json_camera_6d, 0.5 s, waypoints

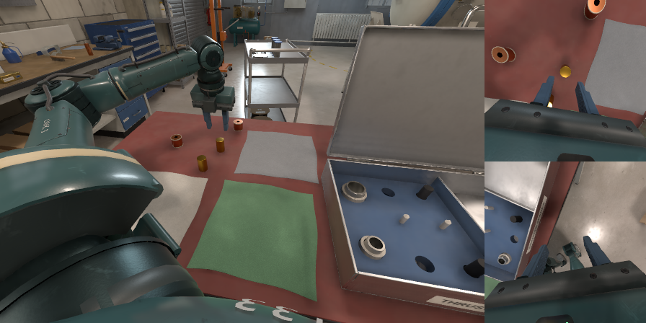R 413 201 142, 16 70 70, 44 58 -68, 68. L -77 -112 611, 2 65 76, 98 13 -13, 42. Base. Head 43 40. Camera 415, 0 -77 -64
{"right": {"position": [0.413, 0.201, 0.142], "rotation": [0.882, -0.417, 0.218, 0.444, 0.582, -0.681], "gripper": 0.068}, "left": {"position": [-0.077, -0.112, 0.611], "rotation": [0.183, -0.751, 0.635, 0.983, 0.128, -0.132], "gripper": 0.042}, "base": [0.000, 0.000, 0.000], "head": [0.751, 0.699]}

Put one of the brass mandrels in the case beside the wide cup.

{"right": {"position": [0.413, 0.201, 0.142], "rotation": [0.882, -0.417, 0.218, 0.444, 0.582, -0.681], "gripper": 0.068}, "left": {"position": [-0.075, -0.070, 0.664], "rotation": [0.184, -0.751, 0.634, 0.983, 0.129, -0.132], "gripper": 0.039}, "base": [0.000, 0.000, 0.000], "head": [0.750, 0.699]}
